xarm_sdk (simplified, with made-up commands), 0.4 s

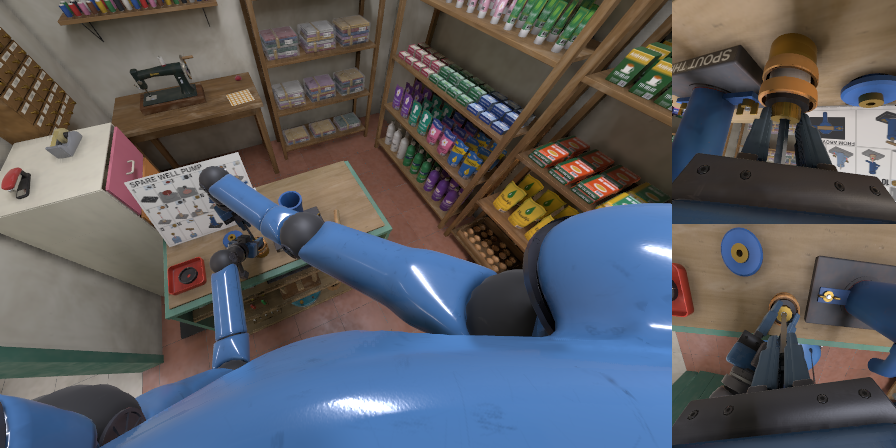R 578 195 233, 0 0 -100, 45 -89 0, 9. L 579 194 110, 66 -25 -71, 35 94 0, 30. Base. Camera 98 -16 901, 51 -13 -85, -24 -97 0
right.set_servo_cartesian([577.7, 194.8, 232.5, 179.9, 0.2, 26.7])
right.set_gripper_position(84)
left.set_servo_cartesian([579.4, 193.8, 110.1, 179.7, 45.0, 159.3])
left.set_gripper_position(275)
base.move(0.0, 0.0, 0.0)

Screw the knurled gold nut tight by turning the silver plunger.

right.set_servo_cartesian([576.8, 195.1, 233.1, 180.0, 0.2, 29.1])
right.set_gripper_position(201)
left.set_servo_cartesian([578.1, 193.5, 110.3, 179.8, 44.8, 159.2])
left.set_gripper_position(1)
base.move(0.1, 0.2, 0.0)
